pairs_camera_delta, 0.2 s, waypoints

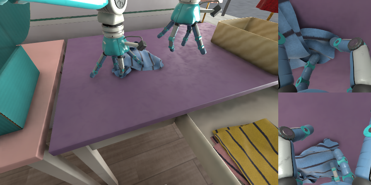R 142 -171 436, 0 71 70, -74 47 -48, 52, tips 0 -33 123, 92 0 112, 0 32 123, -92 0 112. L -75 -80 441, -1 71 71, 44 64 -63, 30, tips 0 21 123, 92 0 112, 0 -22 123, -93 0 111. Base. Head -12 45. Camera 1068, 0 -71 -71

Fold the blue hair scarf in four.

R: position x=+0 y=+0 z=+2 rotation rx=+0.0 ry=+0.5 rz=+0.2 grip=+1 thumb thumb_x=+0 thumb_y=+0 thumb_z=+0 index index_x=+3 index_y=+0 index_z=-3 middle middle_x=+0 middle_y=+0 middle_z=+0 ring ring_x=-3 ring_y=+0 ring_z=-4 | L: position x=-1 y=+5 z=+4 rotation rx=+0.0 ry=-0.2 rz=+0.0 grip=-30 thumb thumb_x=+0 thumb_y=-23 thumb_z=-13 index index_x=-5 index_y=+0 index_z=+4 middle middle_x=+0 middle_y=+33 middle_z=-20 ring ring_x=+6 ring_y=+0 ring_z=+5 | base forward=+1 left=+0 turn_left=+0.0 | head pan=+0.0 tilt=-0.3
